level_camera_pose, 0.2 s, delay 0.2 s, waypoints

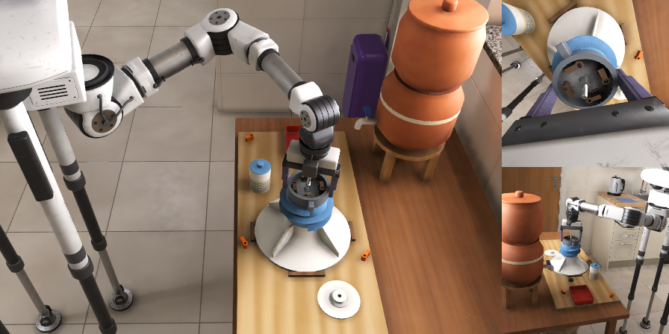R 141 879 795, -1 100 0, 97 1 -25, 99. Camera 1078, 0 72 70, 100 -1 0
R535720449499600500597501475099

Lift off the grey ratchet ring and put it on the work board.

R535710449500600500597501476091
